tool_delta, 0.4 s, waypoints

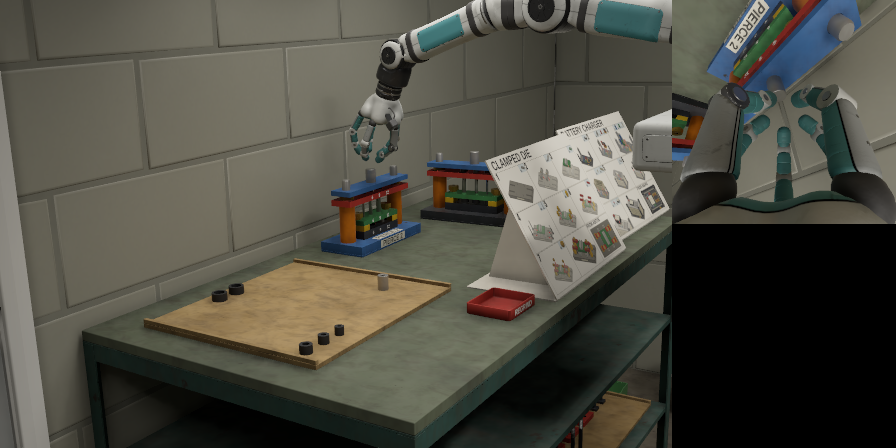R 72 317 2048, -27 93 26, -67 -38 64, 38, tips 0 -27 146, 26 -8 146, 16 21 146, -16 22 146, -25 -8 146. Base. Camera 544, -1 23 97, 100 4 0

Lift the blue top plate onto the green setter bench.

R500487545500500500501t500501499i500500500m500500500r500500500l500500500 B500500500
